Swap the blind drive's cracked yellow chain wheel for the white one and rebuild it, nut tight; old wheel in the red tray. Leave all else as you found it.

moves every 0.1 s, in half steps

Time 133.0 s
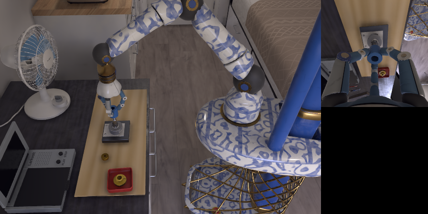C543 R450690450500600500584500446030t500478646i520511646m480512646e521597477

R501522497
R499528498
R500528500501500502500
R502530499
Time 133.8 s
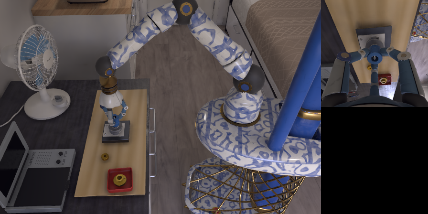C543 R451703450500600500584500446030t500478646i520511646m480512646e517602477

R500520500
R500512500
R500506500i491497497
hold
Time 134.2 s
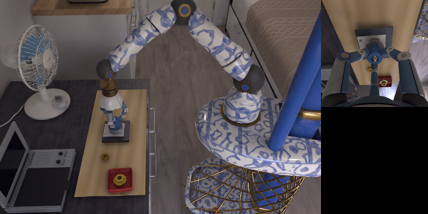C543 R450706450499600500584501446030t500478646i520512646m480512646e516603477

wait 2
Rt500504498i495498498m505496498
Rt500499500i500499500m501500500
Ri501500500m499500500
Rt500499500i501501500m499501500
R500500500t500498500i502502500m498501500
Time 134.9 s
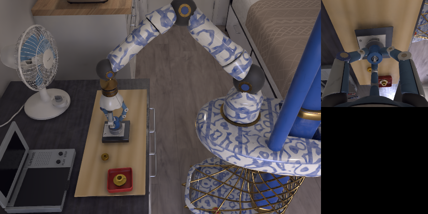C543 R450706450499600500584501446033t500476646i522512646m479513646e516603477

Rt500497500i502502500m498501500
Rt500495500i504503500m496502500
Ri503501500
Rt500497500i502501500
